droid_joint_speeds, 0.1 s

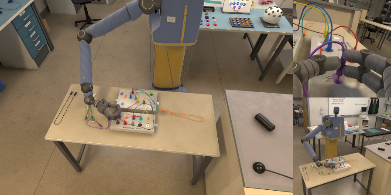R joints 33 68 -62 82 -8 53 135, 772 -442 72, 41 90 -14, 91 -39 12, 2, tips 0 -14 159, 15 11 160, -15 11 161. Torso joints 725. Base. Camera 1591 -226 1249, -64 -1 -77, -1 100 0

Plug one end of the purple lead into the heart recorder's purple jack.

[0.00, 0.00, 0.00, 0.00, 0.00, 0.00, 0.00, 1.00, 0.000, 0.000, 0.000, 0.000, 0.000, 0.000, 0.000, 0.000, 0.000, 0.000, 0.000, 0.000, 0.00]
